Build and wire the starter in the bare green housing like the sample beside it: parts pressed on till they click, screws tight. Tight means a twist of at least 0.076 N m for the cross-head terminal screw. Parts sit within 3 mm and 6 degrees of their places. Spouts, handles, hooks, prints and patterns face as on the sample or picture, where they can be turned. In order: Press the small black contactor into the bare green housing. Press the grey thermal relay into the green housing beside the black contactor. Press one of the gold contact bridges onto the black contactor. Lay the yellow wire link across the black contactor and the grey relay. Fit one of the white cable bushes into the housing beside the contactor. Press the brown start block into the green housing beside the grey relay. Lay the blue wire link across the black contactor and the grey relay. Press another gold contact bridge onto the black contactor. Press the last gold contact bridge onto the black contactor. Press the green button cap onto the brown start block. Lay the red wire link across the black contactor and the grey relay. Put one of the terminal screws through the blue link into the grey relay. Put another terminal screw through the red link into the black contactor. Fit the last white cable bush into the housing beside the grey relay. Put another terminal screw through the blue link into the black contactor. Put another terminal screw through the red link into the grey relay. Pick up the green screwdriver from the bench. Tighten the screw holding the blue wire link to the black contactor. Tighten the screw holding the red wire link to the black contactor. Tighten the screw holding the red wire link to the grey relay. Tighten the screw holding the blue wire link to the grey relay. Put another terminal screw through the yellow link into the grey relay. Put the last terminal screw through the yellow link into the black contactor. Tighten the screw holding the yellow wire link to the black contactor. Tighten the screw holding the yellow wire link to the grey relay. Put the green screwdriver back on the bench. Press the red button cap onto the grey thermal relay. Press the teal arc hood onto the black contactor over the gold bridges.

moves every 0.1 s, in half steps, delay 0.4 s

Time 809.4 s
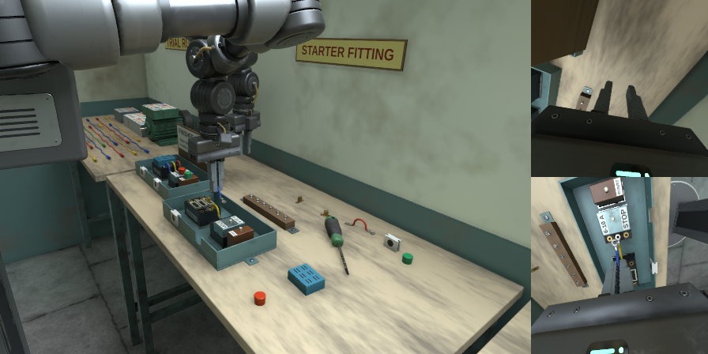C522 R473587444500600501420501440004e512492405 L487588520500600500565500576026e436487534

R500514500
hold
hold
hold
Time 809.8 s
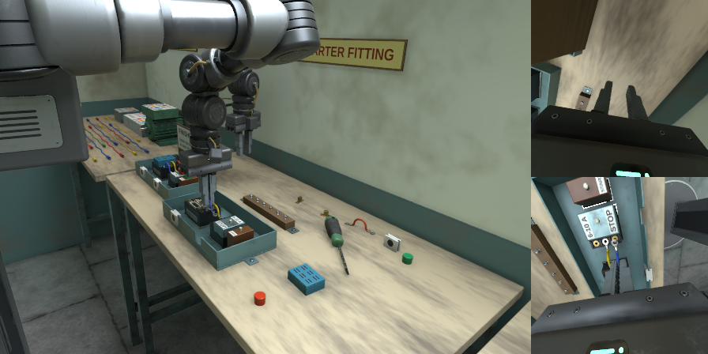C522 R471595443500600500420500440004e512498406 L487588520500600500565500576026e436487534

R499502498
R499506498
R499512498
R500514500
R500514500
R502508501
